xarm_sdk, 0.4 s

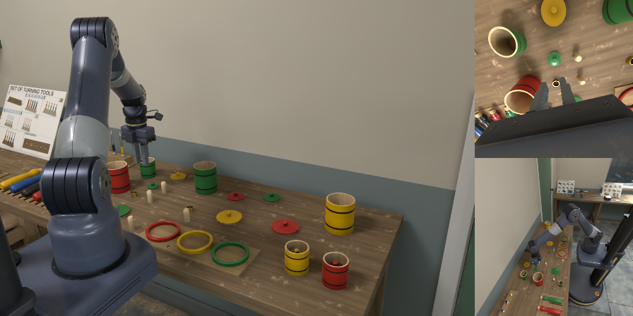R 510 278 916, -1 0 -100, 0 -100 0, 25. Base. Camera -388 -658 1432, 79 49 -38, 51 -86 -4
arm.set_servo_cartesian([509.7, 277.9, 916.5, -180.0, 0.6, 0.0])
arm.set_gripper_position(197)
base.move(0.0, 0.0, 0.0)

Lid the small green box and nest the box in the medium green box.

arm.set_servo_cartesian([535.6, 267.6, 879.8, -180.1, 0.3, 0.0])
base.move(0.0, 0.1, 0.0)
